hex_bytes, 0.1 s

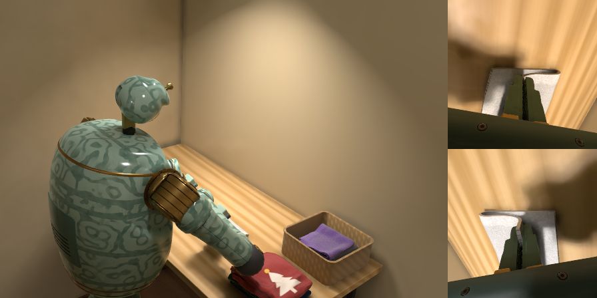R 59 1005 1422, 43 85 31, -69 53 -49, 3. L -70 1006 1631, 41 87 29, 72 -50 49, 3. Base. Camera 1041, 2 42 91, 100 -6 0

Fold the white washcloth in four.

7FF8037F7800800800C7A8008008008067F97FDC7A800800800
